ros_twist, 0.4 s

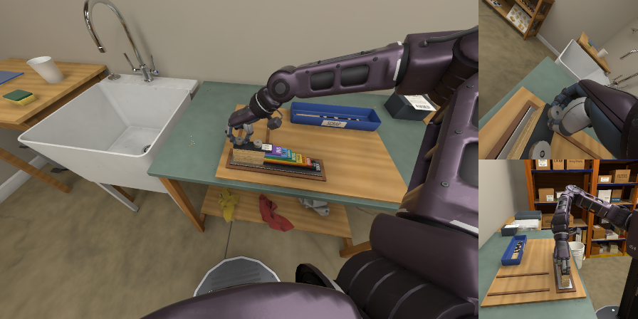R 466 -78 960, 0 -1 -100, 39 92 -1, 19, tips 12 24 104, 20 55 105, 6 56 105, -8 36 47, -18 35 42. Base. Camera 125 -16 1304, 61 -11 -78, -18 -98 0

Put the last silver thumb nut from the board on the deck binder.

twist: {linear: {x: -0.002, y: 0.001, z: 0.000}, angular: {x: 0.00, y: 0.02, z: -1.10}}
gripper: {position: 0.004}
thumb: {thumb_x: 0.000, thumb_y: 0.000, thumb_z: 0.000}
index: {index_x: 0.000, index_y: 0.000, index_z: 0.000}
middle: {middle_x: 0.000, middle_y: 0.000, middle_z: 0.000}
ring: {ring_x: 0.000, ring_y: 0.000, ring_z: 0.000}
little: {little_x: 0.000, little_y: 0.000, little_z: 0.000}
cmd_vel: {linear: {x: 0.000, y: 0.000}, angular: {z: 0.000}}
